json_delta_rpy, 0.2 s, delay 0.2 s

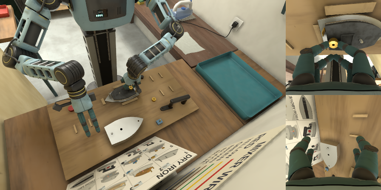R 534 -269 934, 43 -3 -90, -90 -2 -43, 112, tips 19 -64 131, 19 64 131, -19 64 131, -19 -64 131. L 387 -6 870, -29 4 -96, -7 -100 -2, 16, tips 19 16 130, 19 -16 131, -19 -5 127, -19 7 128. Base. Camera 803 -249 1507, -42 36 -83, 49 86 13

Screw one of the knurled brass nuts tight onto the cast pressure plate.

{"left": {"position": {"x": 5.1, "y": 5.0, "z": -0.1}, "rotation": {"roll": -0.1, "pitch": -0.1, "yaw": -22.5}, "grip": 0.01}}
